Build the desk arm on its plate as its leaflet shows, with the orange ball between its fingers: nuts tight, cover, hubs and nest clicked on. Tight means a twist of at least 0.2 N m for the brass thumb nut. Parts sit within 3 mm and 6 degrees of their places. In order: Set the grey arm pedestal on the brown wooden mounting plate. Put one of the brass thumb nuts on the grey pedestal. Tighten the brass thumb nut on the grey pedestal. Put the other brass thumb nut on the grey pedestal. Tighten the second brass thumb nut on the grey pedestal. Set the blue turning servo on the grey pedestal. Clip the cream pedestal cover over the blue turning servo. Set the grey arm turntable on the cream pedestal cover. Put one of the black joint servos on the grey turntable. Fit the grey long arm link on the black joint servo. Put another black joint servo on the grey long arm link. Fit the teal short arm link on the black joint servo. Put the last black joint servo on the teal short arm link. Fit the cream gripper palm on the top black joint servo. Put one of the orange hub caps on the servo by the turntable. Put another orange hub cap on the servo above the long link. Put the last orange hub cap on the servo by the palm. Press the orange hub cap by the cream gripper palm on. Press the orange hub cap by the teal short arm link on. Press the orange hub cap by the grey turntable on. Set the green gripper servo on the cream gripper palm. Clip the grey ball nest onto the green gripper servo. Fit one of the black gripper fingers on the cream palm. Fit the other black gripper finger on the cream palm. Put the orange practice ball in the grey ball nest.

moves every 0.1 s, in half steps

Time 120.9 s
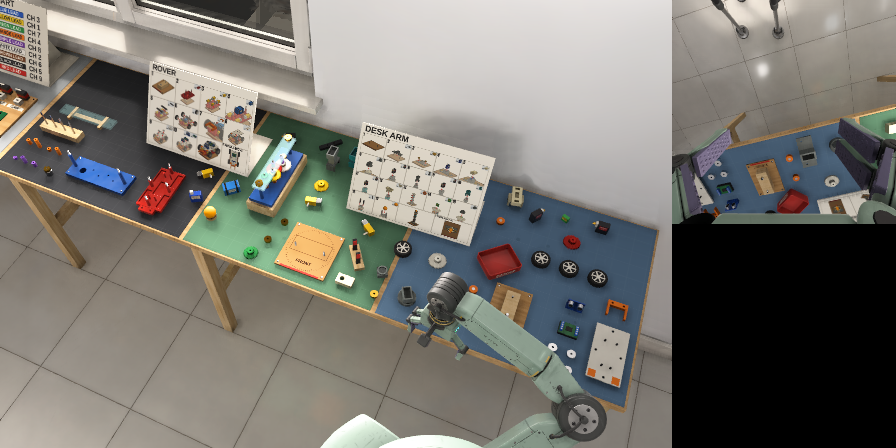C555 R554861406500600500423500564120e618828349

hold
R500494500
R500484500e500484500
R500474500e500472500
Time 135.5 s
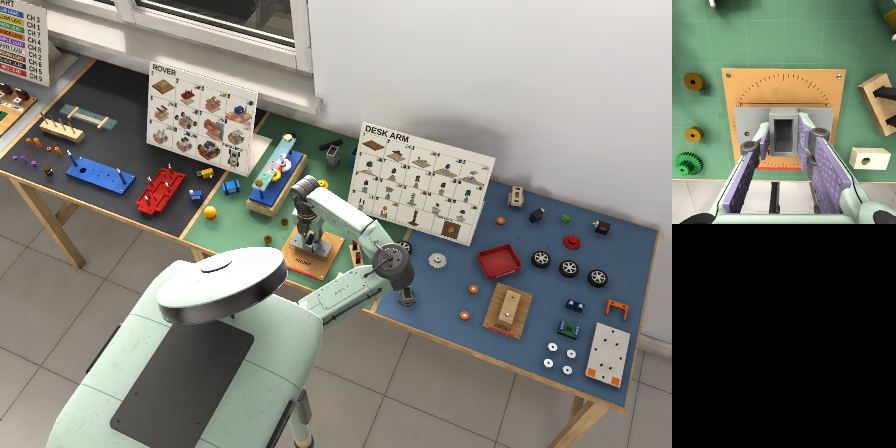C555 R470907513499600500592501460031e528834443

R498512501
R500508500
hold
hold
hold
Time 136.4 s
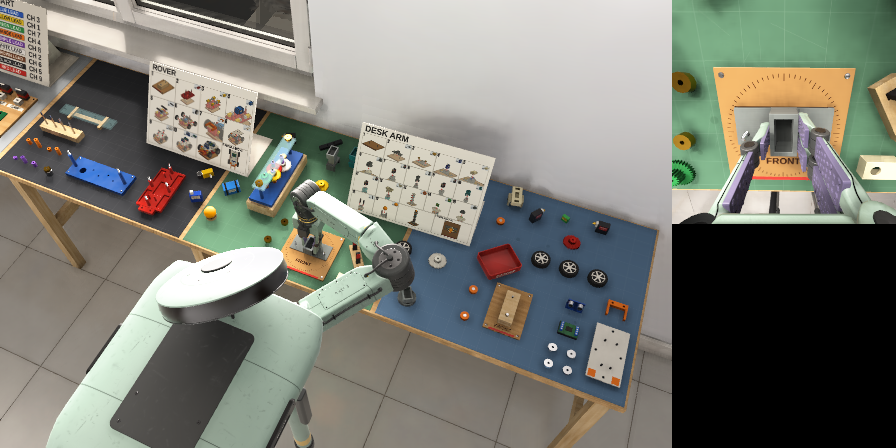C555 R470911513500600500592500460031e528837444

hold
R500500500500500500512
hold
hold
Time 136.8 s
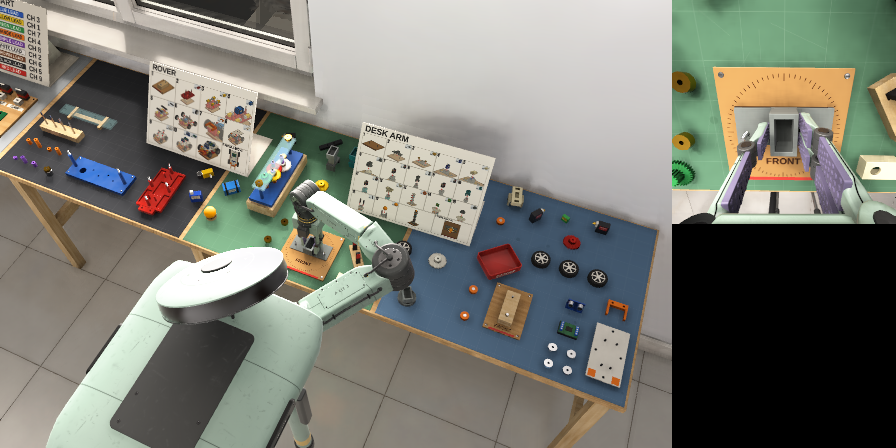C555 R470911513500600500592500460040e528836444

hold
hold
hold
R500474500
R500444500
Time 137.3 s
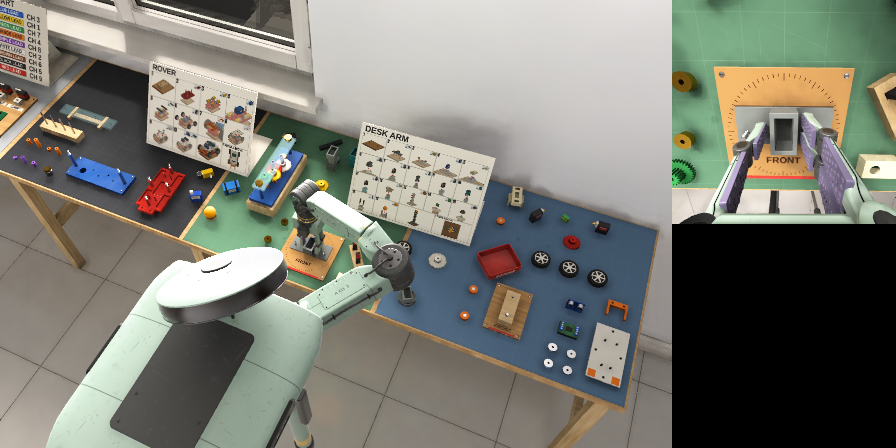C555 R470909513500600500592501460043e528836444

R502416499
R500402500
R500396500e490460491
R501396502
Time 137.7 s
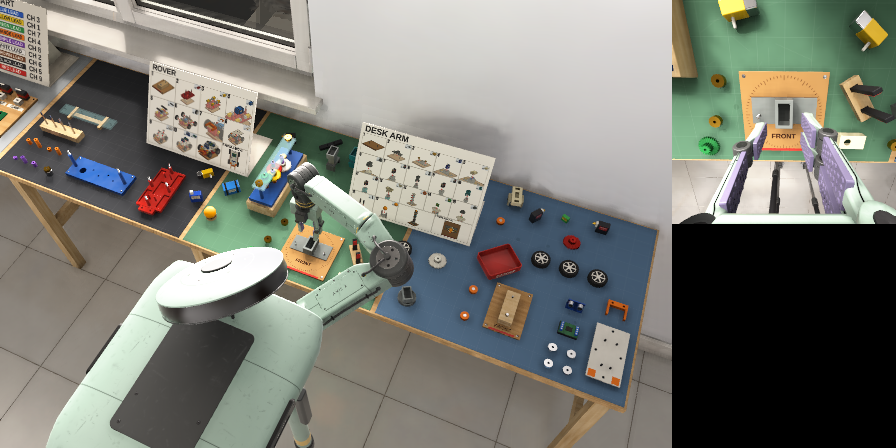C555 R470889513500600501592501460043e526827441

R500400515498494501500
R494406533500484500500
R488426559500472500500
R483444583502460499500
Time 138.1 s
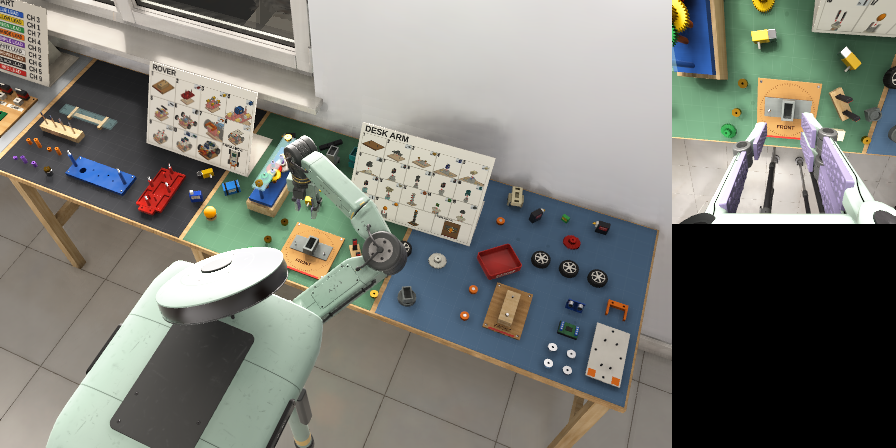C555 R469869520499600501596501470043e521820446

R481462597502454499500
R479472600504452498500
R478474603504452498500
R478474603504452498500
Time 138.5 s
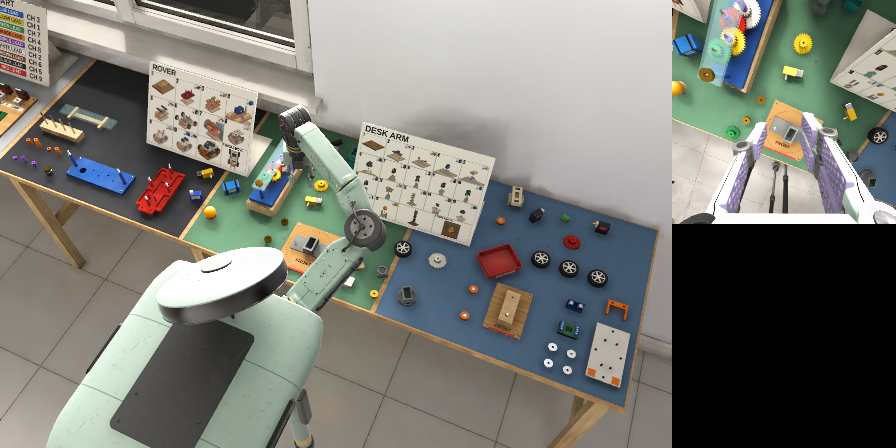C555 R465861541499600501600501505043e509821464

R479476604504450500500
R481476604504448500500
R482482595504448498500
R481488584504444498500
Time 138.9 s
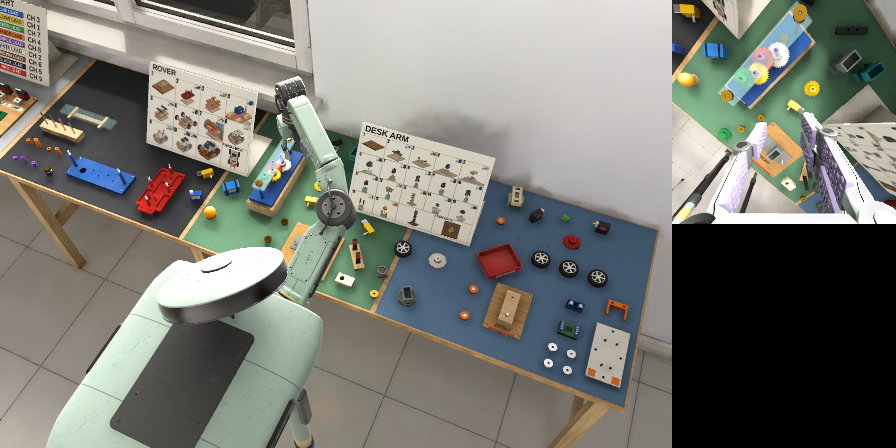C555 R461856562497600502591502542043e490822480

R485498561504442498500
R489510531504442498500
R496528495503442497500
R500542463501442497500
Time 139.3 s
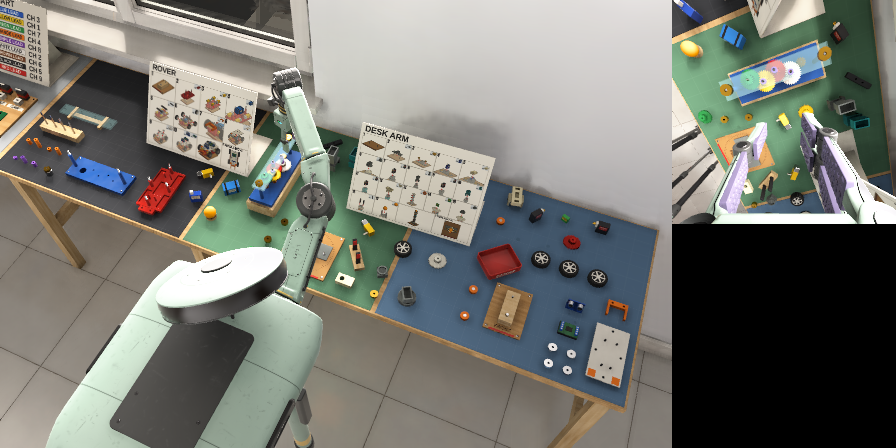C555 R458858569497600502564501577043e482825485

R505550435499452498500
R509556418498458496497
R507560410498460496500
R504560413497464499500
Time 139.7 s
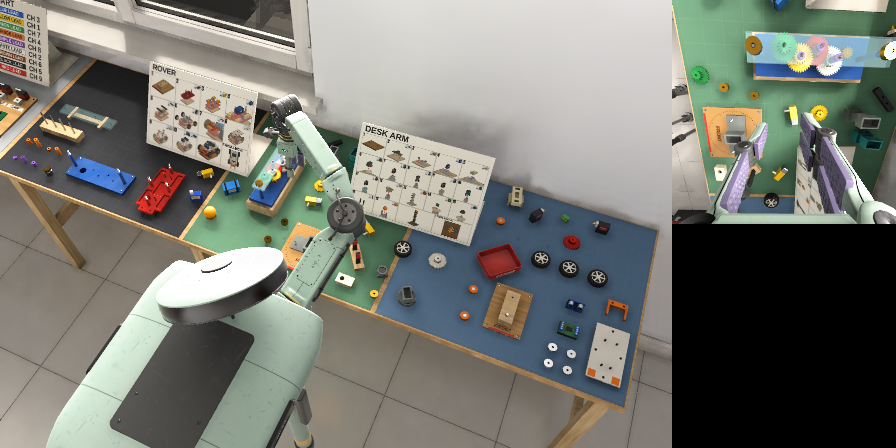C555 R459870553500600501534499594040e502829475

R501566419496464502500
R495574426497462503500
R480582448499464507500
R466588471499468513500
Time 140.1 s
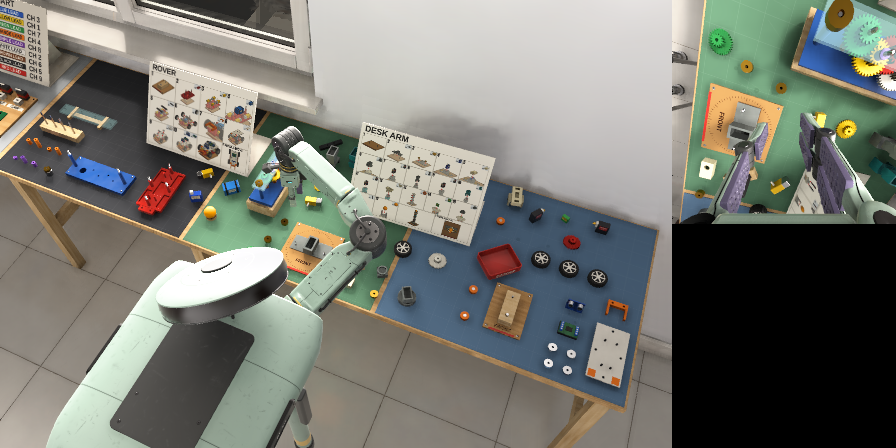C555 R458885538498600501507499600040e514838467

R457594492498472516500
R458590509498478516500
R470572511498488512500
R484558504499494507500
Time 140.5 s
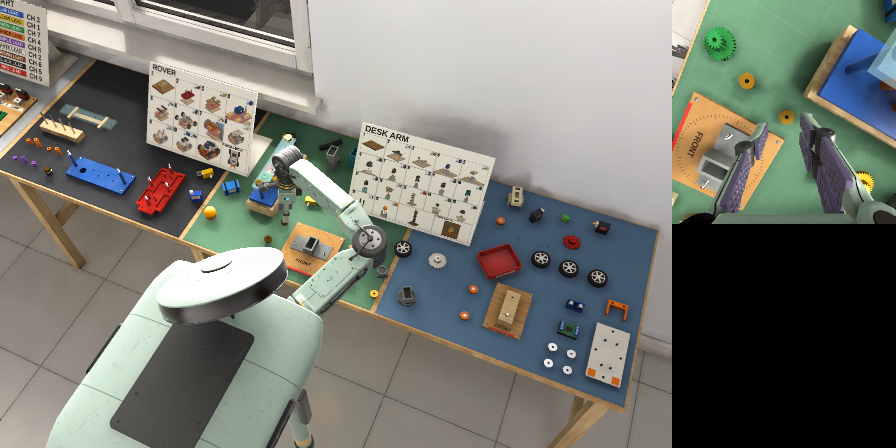C555 R449904538487599498490500600040e514851469

R496532502
hold
hold
hold
hold
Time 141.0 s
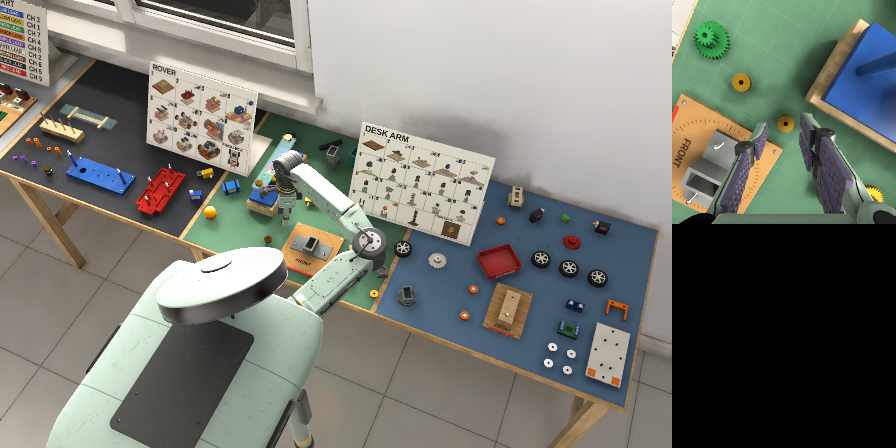C555 R449908538486599498489500599040e514854469

hold
hold
R496514502
R495526504
R495530504
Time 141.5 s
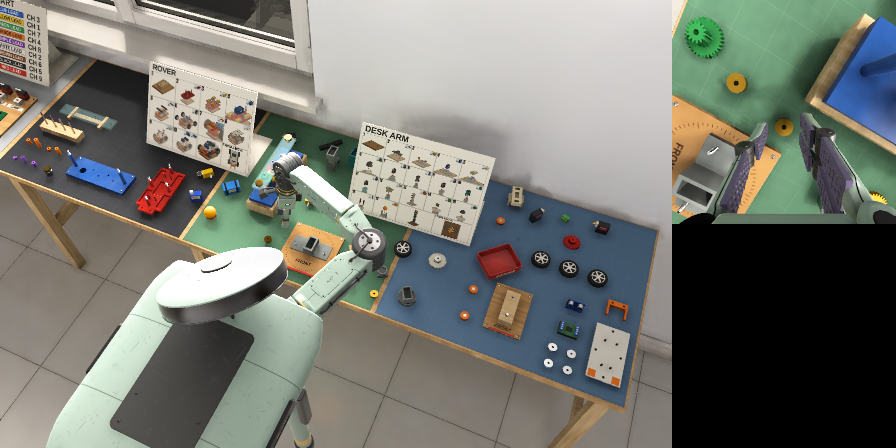C555 R448912538486599498489500599040e514855469

R498526501
R500516500
R500506500
hold
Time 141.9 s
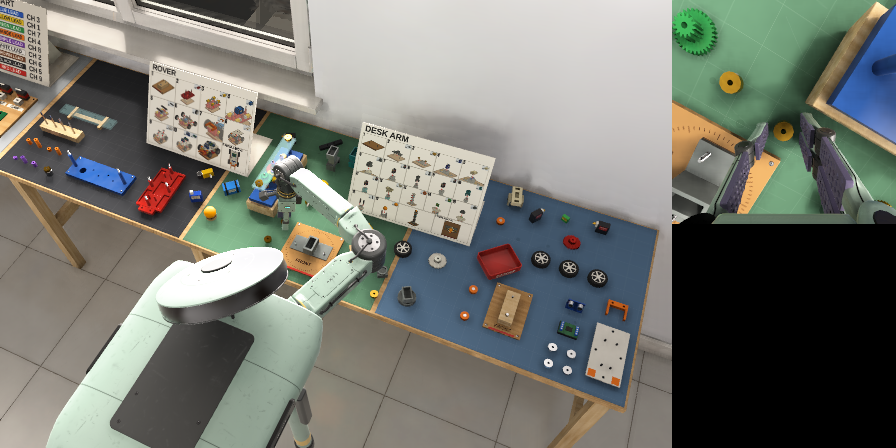C555 R448915538486599498489500599040e513857469

R500500500502500499472
hold
hold
hold
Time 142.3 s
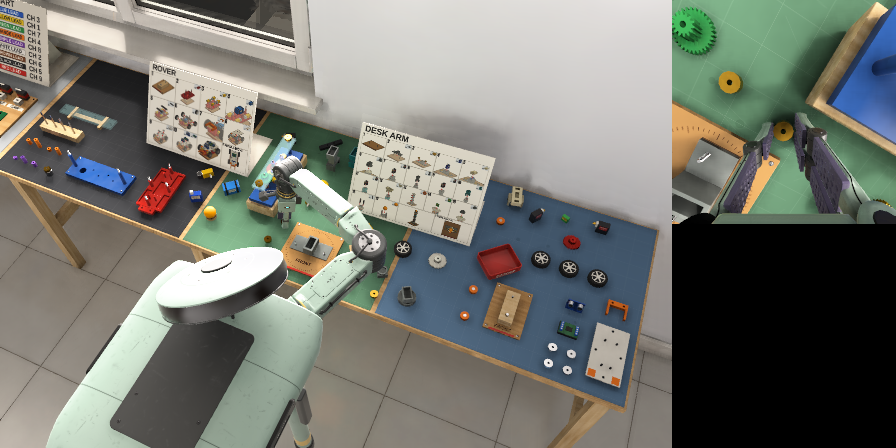C555 R448915539486599499489500599024e514857469

hold
hold
hold
hold
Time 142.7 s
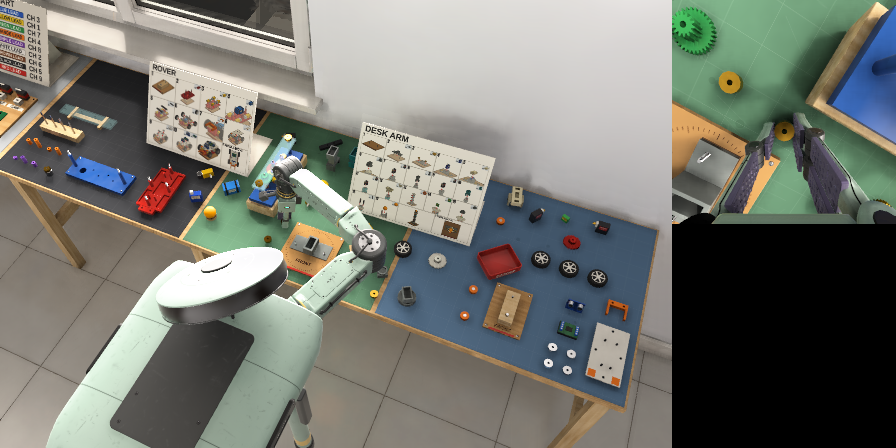C555 R448915538486599499489500599023e514857469

hold
hold
R504474500
R509444501e503480497
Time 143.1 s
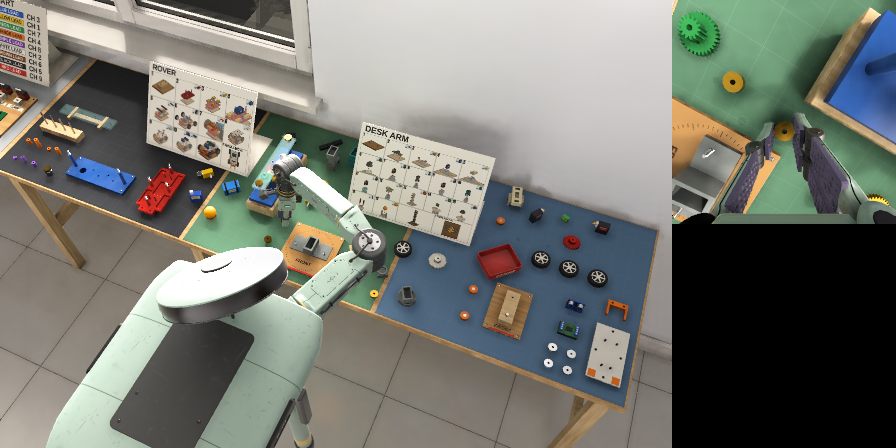C555 R449911539486599499489499599023e514856469

R512418502
R513404501
R513398501498498501500
R514402498498492501500
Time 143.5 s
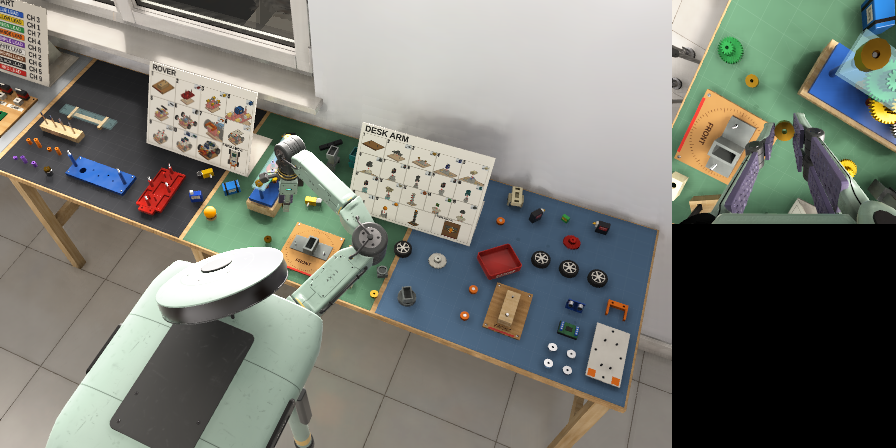C555 R451890539486599499488500599023e514847468

R512424493500476500500
R509450485500456500500
R507476480499446498500
R504492479499442498500e498480496
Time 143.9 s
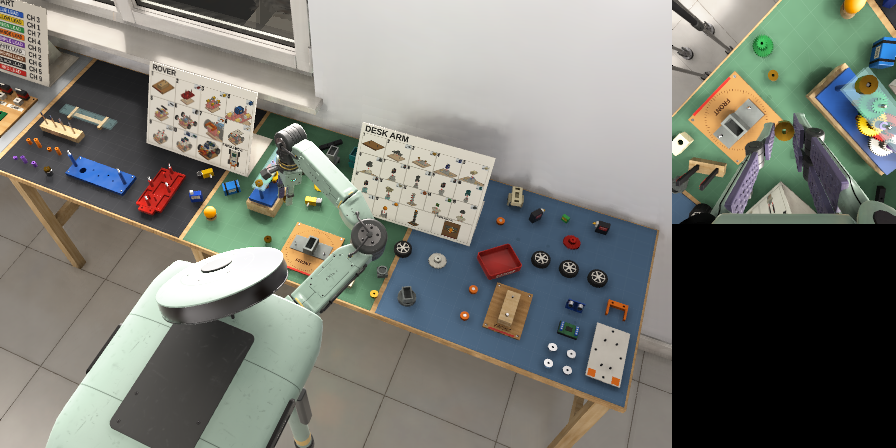C555 R453880535487599494457500590023e513842468

R504500479500442500500e501478493
R504498479500444500500e502476490
R504500479500444500500e502478490
R504500479500442500500e500488496
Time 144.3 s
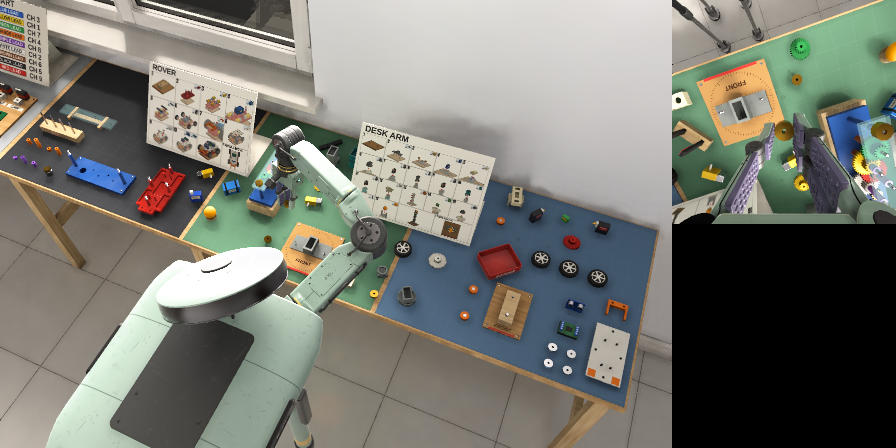C555 R454880530491599490423500564023e514836466

R504500479500442500500e501484493
R505500481500444500500e498476494
R504500479500444500500e500486496
R502500480500442500500e501496497
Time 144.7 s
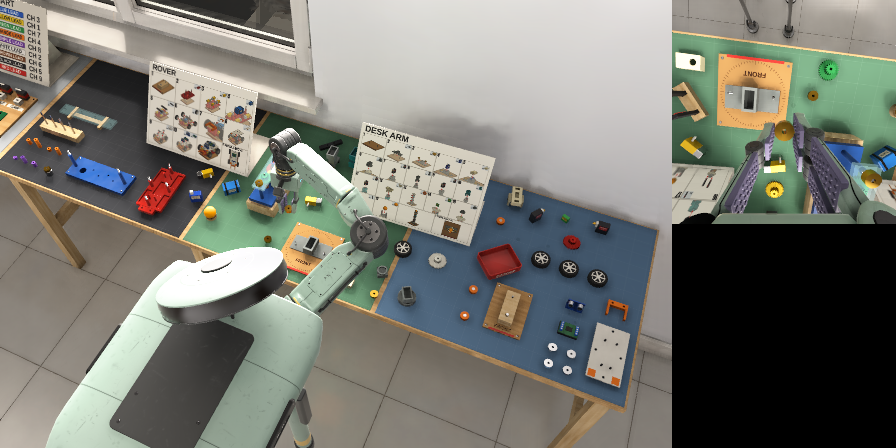C555 R455880526496599487403499525023e514833465

R505500481500444500500e501480491
R504500479500442500500e501480491
R504502479500444500500e504498494
R504510479500444500500e507508495
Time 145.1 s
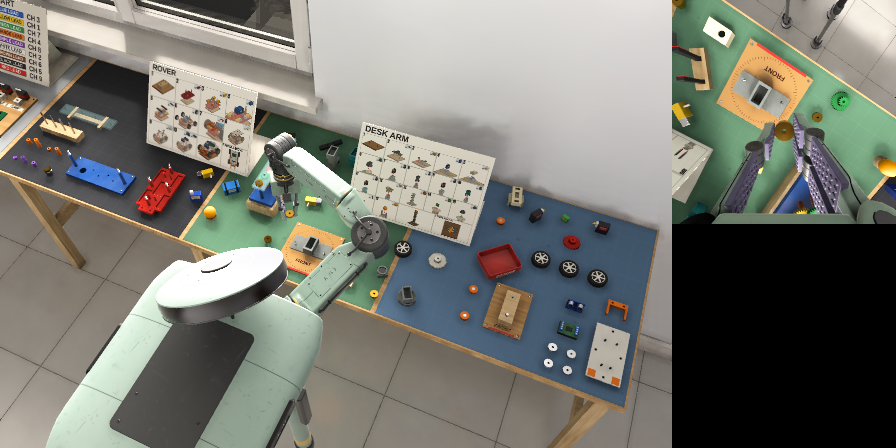C555 R456881521502599487402500482023e515831463

R506536478500450500500e513524495
R506562478500458500500
R506578482500474500500
R505578487
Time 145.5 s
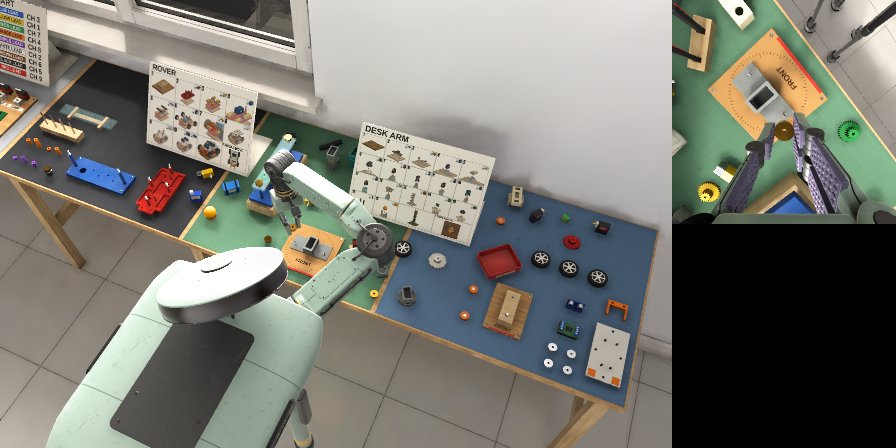C555 R457895517506599488410500457023e518838462

R504570490
R503552492500500500500
R501528497
R500510500
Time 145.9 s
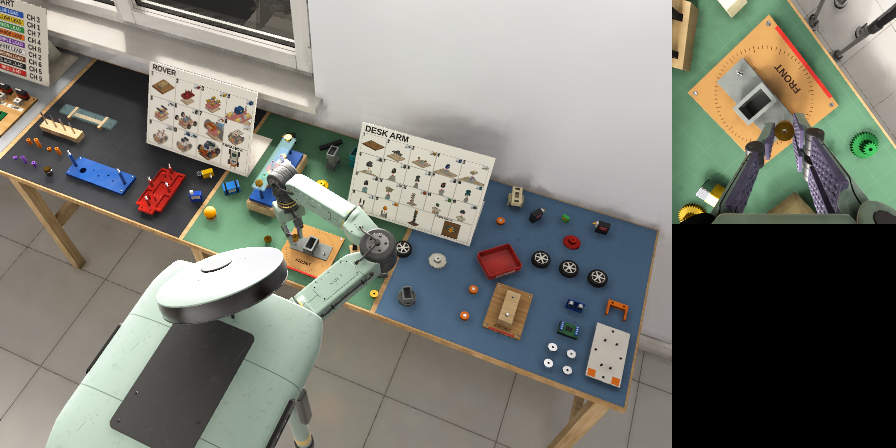C555 R458904516506599488410500457023e520844461

R500500500
hold
hold
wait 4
R500510500
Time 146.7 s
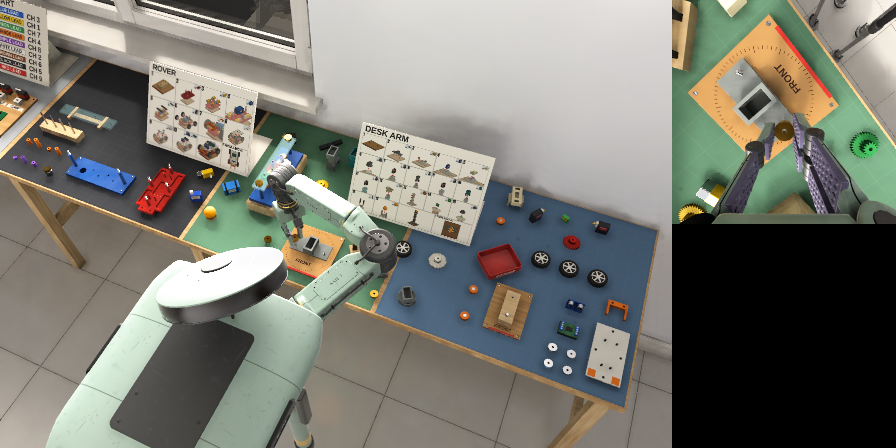C555 R458904516506599488410500457023e520844461

R498518501
R498518501
R500514500
R500512500
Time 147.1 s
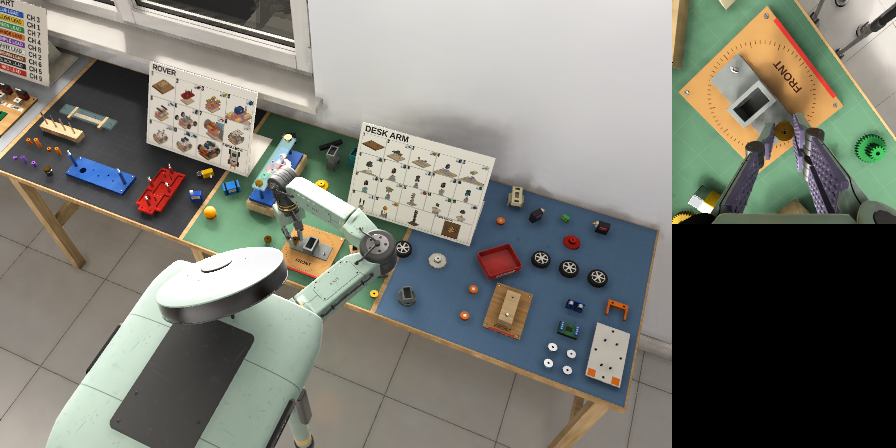C555 R458908516506599488410500457023e520846461

R500510500
R500506500
hold
hold
R500506500
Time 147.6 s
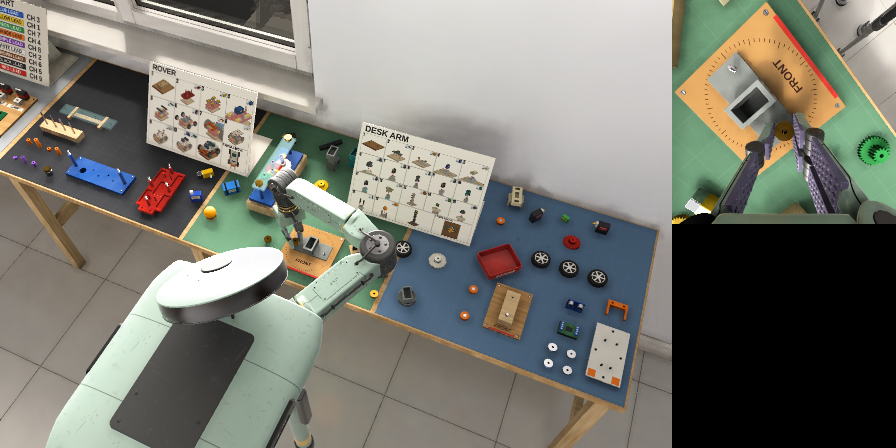C555 R458909516506599488410500457023e520846461

R500512500
hold
hold
R500500500
hold
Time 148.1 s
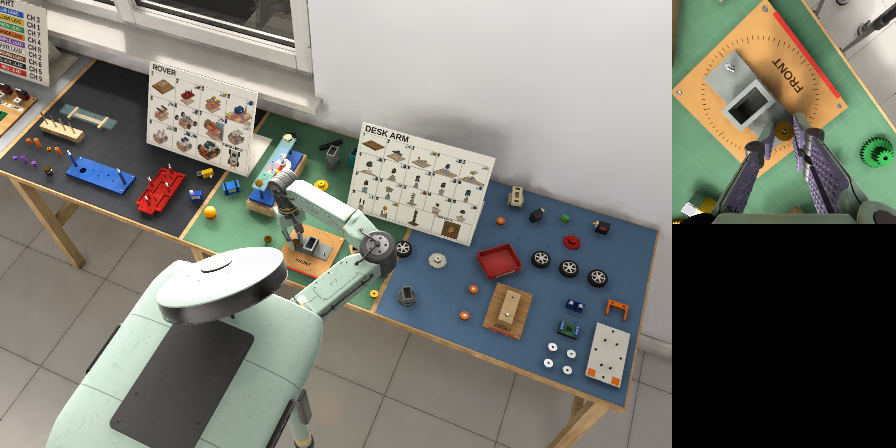C555 R458911516506599488410500457023e520847461

hold
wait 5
R499472503
R496442506
R496416510
